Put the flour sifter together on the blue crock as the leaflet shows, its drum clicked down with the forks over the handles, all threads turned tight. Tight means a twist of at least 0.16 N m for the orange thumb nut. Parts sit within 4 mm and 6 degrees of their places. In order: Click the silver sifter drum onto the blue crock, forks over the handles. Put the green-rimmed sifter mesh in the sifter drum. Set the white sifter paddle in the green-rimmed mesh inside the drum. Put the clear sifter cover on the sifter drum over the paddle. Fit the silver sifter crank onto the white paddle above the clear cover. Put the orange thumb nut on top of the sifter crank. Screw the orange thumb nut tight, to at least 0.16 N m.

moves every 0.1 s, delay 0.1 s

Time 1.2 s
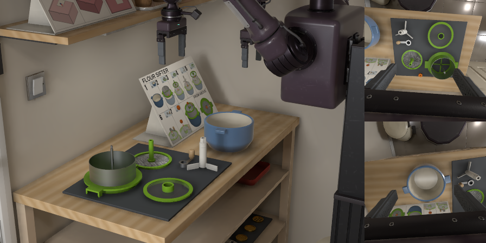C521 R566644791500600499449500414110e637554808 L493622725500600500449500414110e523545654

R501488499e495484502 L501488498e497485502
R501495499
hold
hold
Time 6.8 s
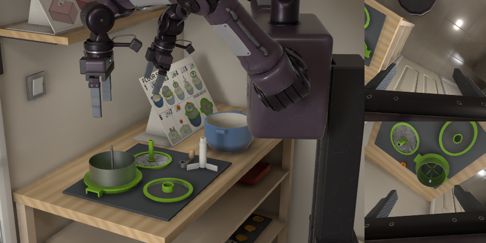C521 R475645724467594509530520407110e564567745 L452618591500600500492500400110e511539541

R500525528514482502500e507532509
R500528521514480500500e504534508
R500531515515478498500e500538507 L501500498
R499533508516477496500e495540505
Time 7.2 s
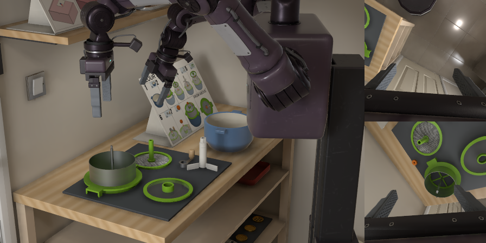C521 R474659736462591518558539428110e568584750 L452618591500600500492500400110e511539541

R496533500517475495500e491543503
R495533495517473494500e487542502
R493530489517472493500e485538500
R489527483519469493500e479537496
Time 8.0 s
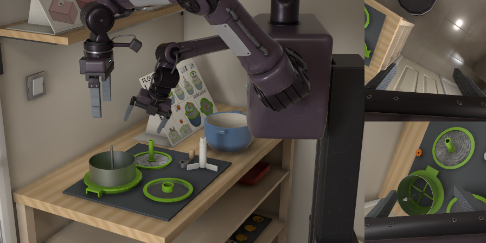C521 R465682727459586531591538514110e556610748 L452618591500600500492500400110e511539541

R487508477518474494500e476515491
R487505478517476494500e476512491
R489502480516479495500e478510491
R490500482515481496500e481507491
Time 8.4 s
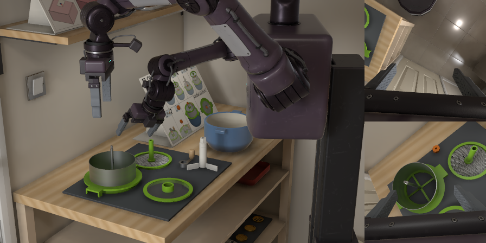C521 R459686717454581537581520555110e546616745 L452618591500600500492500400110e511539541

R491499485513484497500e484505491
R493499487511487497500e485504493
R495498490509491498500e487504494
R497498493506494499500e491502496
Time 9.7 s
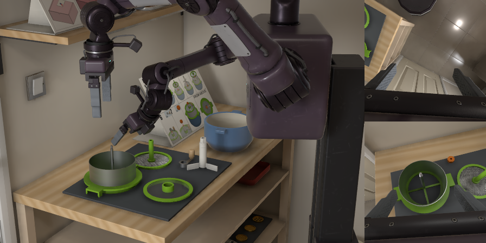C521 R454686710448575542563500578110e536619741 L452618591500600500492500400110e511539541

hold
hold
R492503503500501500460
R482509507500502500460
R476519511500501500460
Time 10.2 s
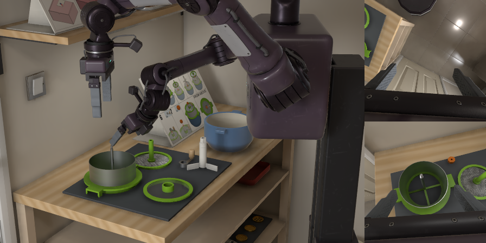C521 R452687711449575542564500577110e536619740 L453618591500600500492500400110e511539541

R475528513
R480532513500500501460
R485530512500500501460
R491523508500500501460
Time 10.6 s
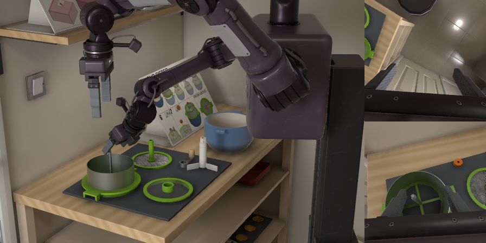C521 R441701718449575543565500576059e533621738 L452619591500600500492500400110e511539541

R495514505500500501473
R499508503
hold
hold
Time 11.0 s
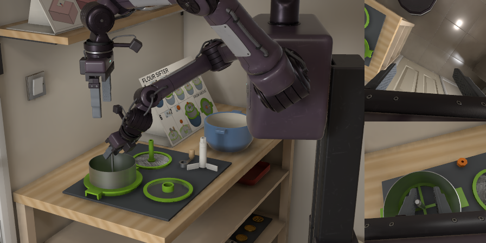C521 R439705719449574543565500576032e532622737 L452618591500600500492500400110e511539541

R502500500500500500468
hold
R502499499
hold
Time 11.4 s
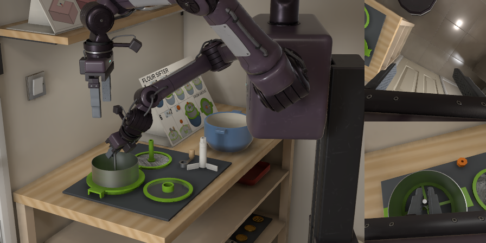C521 R439705719449574543565500576010e532622737 L452619591500600500492500400110e511539541

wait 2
R501488499
R501475499
R500459499
R502449500500499500500e499487504
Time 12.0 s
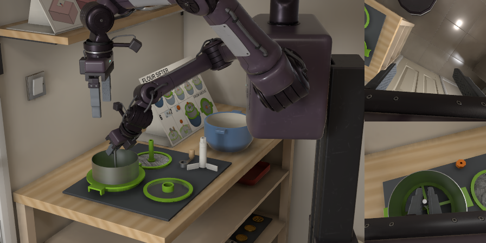C521 R439701719449575543565500576010e533621738 L452619591500600500492500400110e511539541

R505444502
R511446506501499501500
R521454513
R531463521500499500500
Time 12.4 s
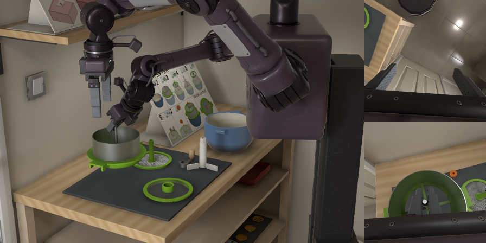C521 R442677721448574542563500578010e538613743 L452619591500600500492500400110e511539541

R539476527500498500500
R543487530501498500500
R544495531501498500500
R544499530500498500500
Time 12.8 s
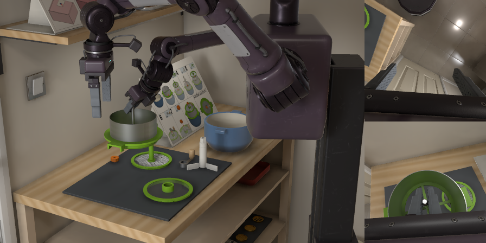C521 R457669732447574541561500579010e553604749 L452618591500600500492500400110e511539541

R544500529500498500500
R544500529500497500500
R544500529
R545500529500498500500e541465483
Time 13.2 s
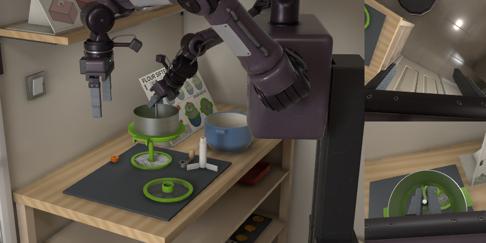C521 R476669745446575539558500581010e578586749 L452618591500600500492500400110e511539541

R545500529500498500500
R544500530501498500500
R544500530501498500500
R544500530500498500500
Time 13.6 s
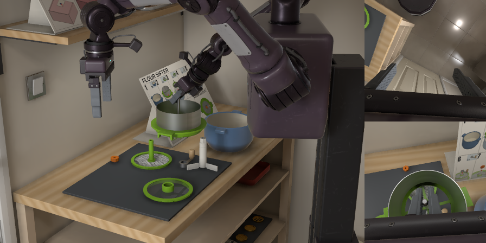C521 R495670759444574537555500583010e595571740 L452618591500600500492500400110e510539541

R544500530500498500500
R544500530501498499500e514489484
R544500529501498499500
R542500527
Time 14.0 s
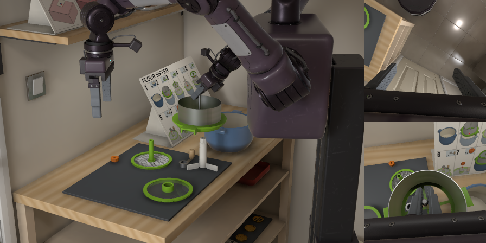C521 R514671772443574535552500585010e603562731 L452619591500600500492500400110e510539541

R533500522500499500500
R522499514
R511498506
R504498501
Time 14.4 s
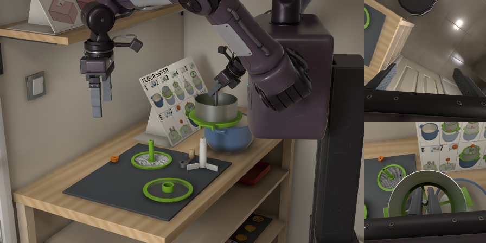C521 R529671783442574534551500586010e606560727 L453618591500600500492500400110e511539542

hold
hold
R506499507
R512499518
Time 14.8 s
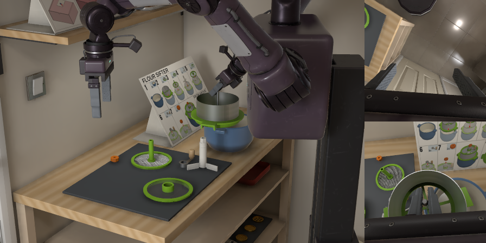C521 R529671783443574534551500586010e606560727 L452619591500600500492500400110e511539542

R517499528
R520499534
R520499536
R519501534e499514509
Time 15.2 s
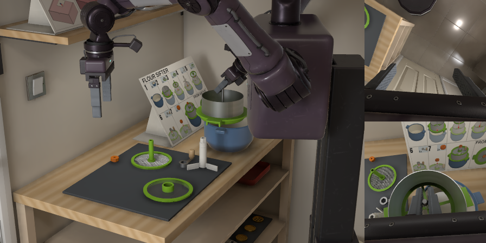C521 R535671795442574534551500586010e605562729 L452618591500600500492500400110e511539542

R515508525e498517511
R511515515
R505517506
R502515501
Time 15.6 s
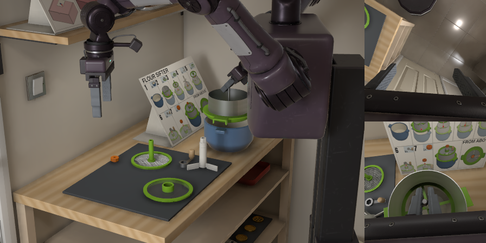C521 R542677807442574534551500586010e603570735 L452618591500600500492500400110e510539541

R501512499
R501510498
R502509498
R501508498
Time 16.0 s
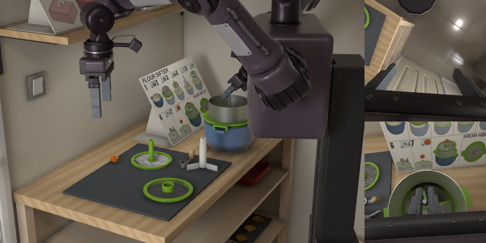C521 R542682807443575534551499586010e602572736 L452619591500600500492500400110e510539541

R501504499
hold
R500503499
hold
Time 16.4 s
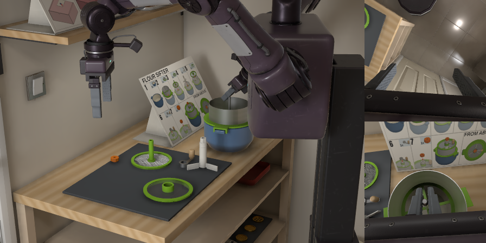C521 R542684807442574534551500586010e601574737 L452619591500600500492500400110e510539542

hold
R500507499
R499510499
R499513500
R498514500
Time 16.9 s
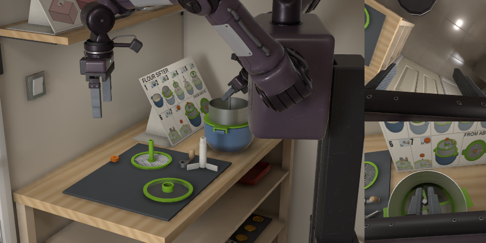C521 R542684807442574535551499586010e601575738 L453619590500600500492500400110e510539542

R499510500
R499505499
R500499499
R500494499
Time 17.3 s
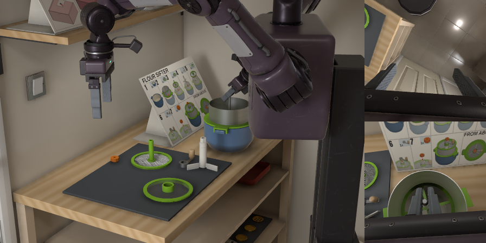C521 R542684807442574535551500586010e601574737 L452619591500600500492500400110e510539542

R500493499
R500493499
hold
hold
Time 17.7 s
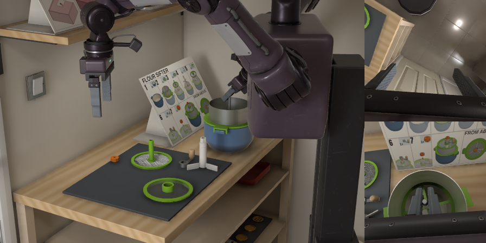C521 R542684807443575534551500586010e601573737 L452618592500600500492500400110e511539541

R500493499500500501511
hold
hold
hold
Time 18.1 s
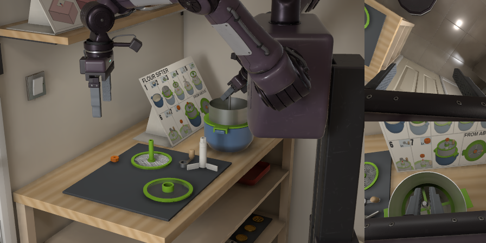C521 R541683807442574534551500586020e601573737 L452618591500600500492500400110e511539541

R502499498500500500511
R504491498
R506480497
R506468494500501500500e510480485
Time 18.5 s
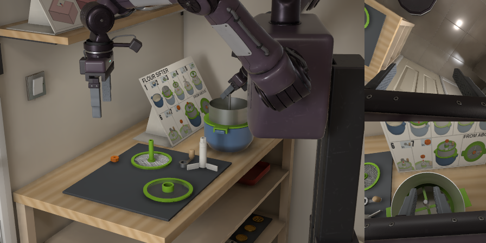C521 R543678807442574534551500586032e603569735 L452618592500600500492500400110e510539541

R502462491500502500513e510477482
R484469492500504499500e501483490
R464483493499507499506
R454499490499509499500
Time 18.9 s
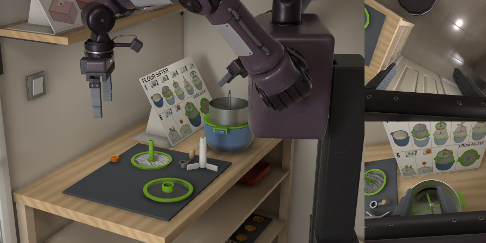C521 R538666804445575537555500583050e605562730 L453618591500600500492500400110e510539541

R454509484499510499500
R458514478499510499500
R462516473500510499503
R465517469500509499500
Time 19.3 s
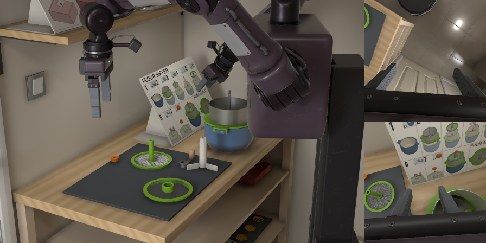C521 R518671797452576543567500574054e599564735 L452619592500600500492500400110e510539542

R466518468500509500500
R467520468499509500500
R466521468499509499500
R466520469499509499500
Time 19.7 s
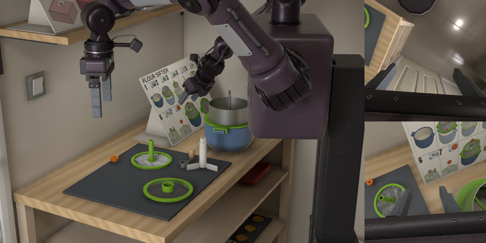C521 R501681782460577549578500563054e587576745 L452618591500600500492500400110e511539541

R467520468499510499500
R468520468500510499500
R467520467500509500500
R468520467499509500500
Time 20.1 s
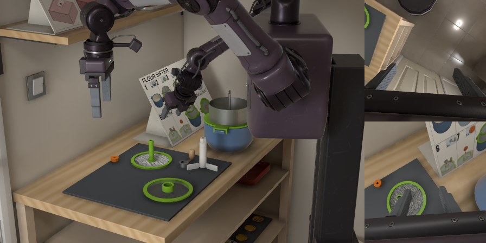C521 R486691768468578554586500551054e571593750 L452619591500600500492500400110e511539541

R470518469499509499500
R477514476500507499500
R485509484500504500500
R494504492
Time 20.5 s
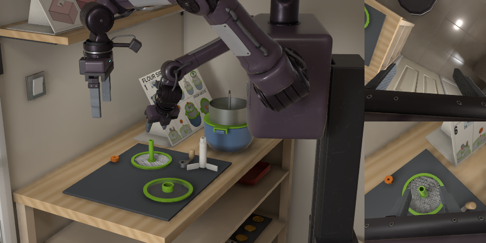C521 R475698758474579556591500542054e555607749 L452619591500600500492500400110e511539541

hold
hold
hold
R499505501500500500497
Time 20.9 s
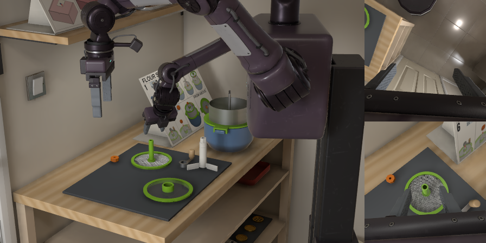C521 R475698757474579556591500542054e555607749 L453618591500600500492500400110e511539541

R497513504500501500491
R497522507
R497527509500500500488e490508497
R497526510
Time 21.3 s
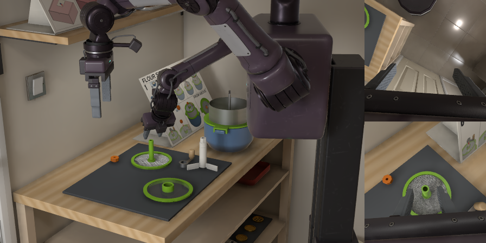C521 R473706760475579556591500541041e553610748 L452619591500600500492500400110e511539541

R497521508
R499515505
R499508502500499500460
R501504501
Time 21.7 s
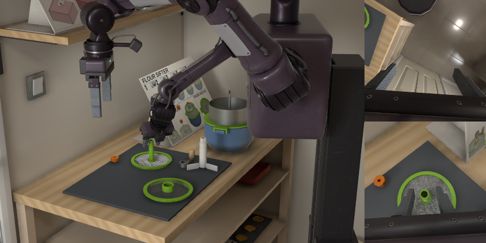C521 R471715764475579556591500541027e549613747 L452618591500600500492500400110e511539541

R501502499
hold
hold
hold
R502490499500501500500
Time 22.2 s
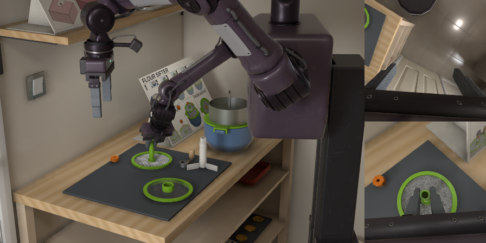C521 R471715764475579556591500542017e549613746 L452618591500600500492500400110e511539541

R503477499
R506461503500502500500
R514453506500504500500
R525454512500506500500
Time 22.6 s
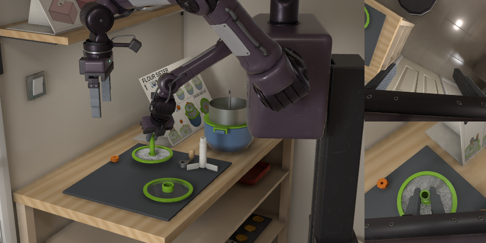C521 R472706765476579556592500540017e552609748 L452619592500600500492500400110e511539541

R534459518501506500500
R538463521500507500500
R539464521500507500500
R539465521500507500500
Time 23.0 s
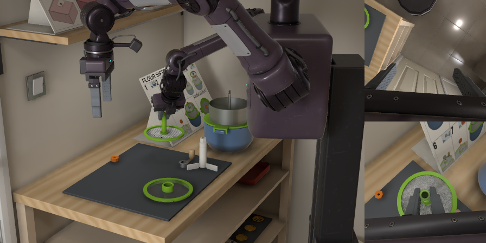C521 R485688772480579558595500532017e565598750 L452618591500600500492500400110e511539541

R539465521500507500500
R539465520500507500500
R539465520501507500500e532481491
R539465521501507500500
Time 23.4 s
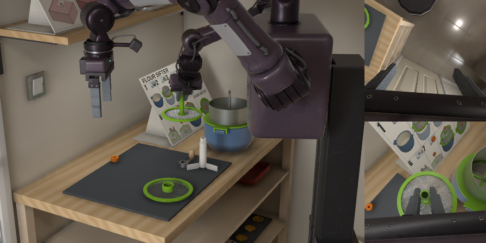C521 R504671782487579560598500521017e583584747 L452619591500600500492500400110e511539541

R540466521500507500500
R541471521500506499500
R541476522500506500500
R541484522500507500500e525489485
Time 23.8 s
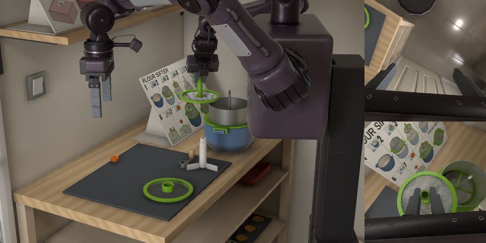C521 R521658792493579561599500511017e597575740 L452618591500600500492500400110e511539541

R542491521500506500500e520494487
R541498521500506500500
R539502520500505500500
R532503516501504500500
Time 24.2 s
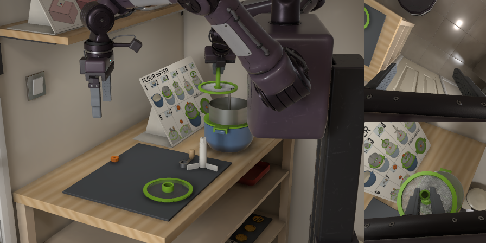C521 R539656802499579561600500502017e606572734 L452618591500600500492500400110e510539541

R523502511501503500500
R512500505
R504499500500501500500
R501499498
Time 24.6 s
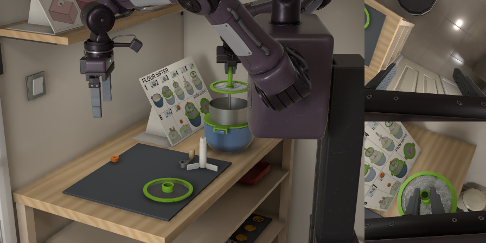C521 R547657806501579561600500498017e608571732 L452618591500600500492500400110e510539541

hold
R501499499
R501504499
R501510499
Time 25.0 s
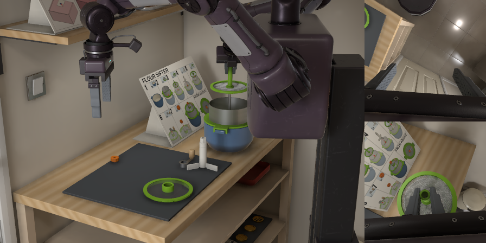C521 R547657806502579561600500498017e607571732 L452619591500600500492500400110e510539541

R501515499
R500519499
R501524499e493509508
R501529499
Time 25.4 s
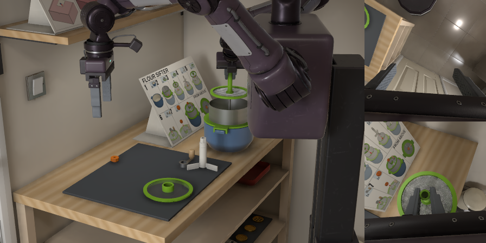C521 R547665806502579561600500498017e605573735 L452618591500600500492500400110e510539541

R501531498
R501531498
R501531498
R501530498
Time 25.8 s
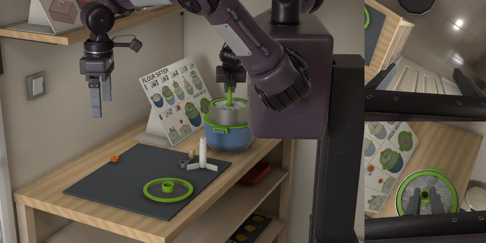C521 R547679806502579561600500498017e600577739 L452618591500600500492500400110e510539541

R501526499
R501521498e490509507
R501515498e493508505
R502511499e495508504
